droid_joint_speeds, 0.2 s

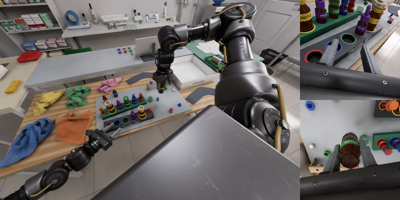R joints 116 54 -121 118 -75 9 154, 450 -381 185, 0 -1 -100, 5 100 -1, 37. L joints 49 36 -98 117 9 -19 -131, 430 -23 77, 37 -88 -31, -92 -38 0, 48. Torso joints 696. Base. Head -36 51. Camera 112 -45 636, 51 -37 -78, -59 -81 0

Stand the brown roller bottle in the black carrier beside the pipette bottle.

[-0.08, -0.65, 0.10, 0.22, 0.23, -0.01, -0.21, 0.73, 0.01, 0.01, 0.00, 0.01, -0.01, 0.00, 0.01, 0.57, -0.005, 0.000, 0.000, 0.00, 0.00, 0.00]
